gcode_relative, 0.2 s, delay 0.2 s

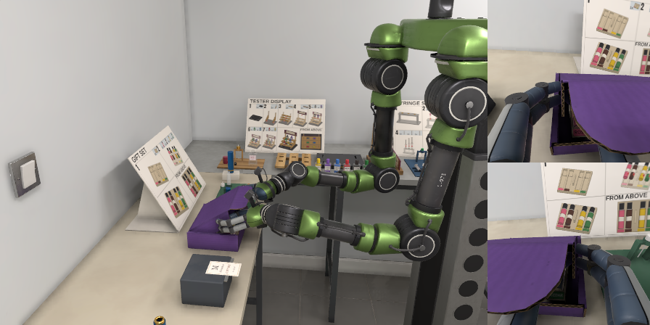R 608 -138 942, 94 -13 -30, -13 -99 0, 0, tips 0 0 142, 12 17 146, -12 16 146. L 646 22 941, 90 -31 -31, -33 -94 0, 0, tips 0 -1 141, 12 -18 146, -12 -17 146. Base. Camera 653 1132 1531, -6 -94 -34, -100 7 -2

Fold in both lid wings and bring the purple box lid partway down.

T1 G91 G1 X-2.0 Y-2.4 Z-0.3 A0.0 B0.0 C0.0 S6.2
T1 M100 (thumb) 0.0 -2.8 0.1
T1 M100 (index) 0.0 3.9 -0.5
T1 M100 (middle) 0.0 2.5 -0.2
T2 M100 (thumb) 0.0 1.2 0.7
T2 M100 (index) 0.0 -1.0 0.2
